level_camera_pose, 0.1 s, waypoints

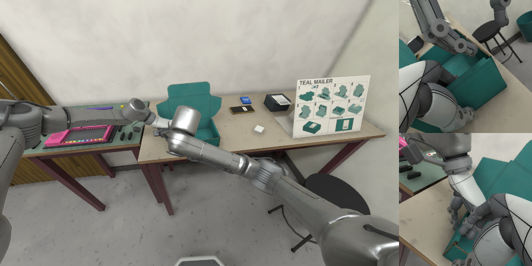R -111 460 433, -13 99 1, -28 -4 96, 40, tips 14 22 134, 25 78 135, 7 78 135, -11 79 131. L -149 543 519, 9 100 1, -99 9 -14, 3, tips 19 -51 132, 24 -71 134, 7 -70 133, -11 -69 130. Base. Camera 1422, 0 69 73, 100 0 0
R472615358487599501472496596040t500500500i500500500m500500500r500500500 L463636380509600501401509486003t500500500i500500500m500500500r500500500 B500500500

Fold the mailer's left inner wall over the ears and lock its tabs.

R474616360488599500468496595040i500501500 L463636380508600501401509486000t495475486i499515495m500508496r499504499
